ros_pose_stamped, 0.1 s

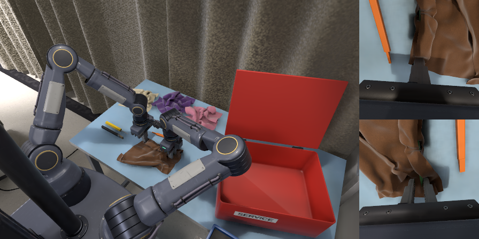R 428 -94 19, 0 0 -100, 100 1 0, 17. L 427 63 20, 1 0 -100, -100 0 -1, 0. Base. Camera -66 -451 868, 59 38 -72, 54 -84 0
right_pose: {position: {x: 0.4277, y: -0.0938, z: 0.0194}, orientation: {x: 0.704, y: 0.710, z: -0.002, w: 0.001}}
right_gripper: {position: 0.0168}
left_pose: {position: {x: 0.4266, y: 0.0635, z: 0.0202}, orientation: {x: -0.709, y: 0.706, z: -0.003, w: 0.001}}
left_gripper: {position: 0.0000}
base: {forward: 0.0000, left: 0.0000, turn_left: 0.000}

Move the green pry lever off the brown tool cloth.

right_pose: {position: {x: 0.4277, y: -0.0938, z: 0.0193}, orientation: {x: 0.704, y: 0.710, z: -0.001, w: 0.002}}
left_pose: {position: {x: 0.4266, y: 0.0631, z: 0.0188}, orientation: {x: -0.709, y: 0.706, z: -0.003, w: 0.001}}
left_gripper: {position: 0.0029}
base: {forward: 0.0001, left: 0.0000, turn_left: 0.000}
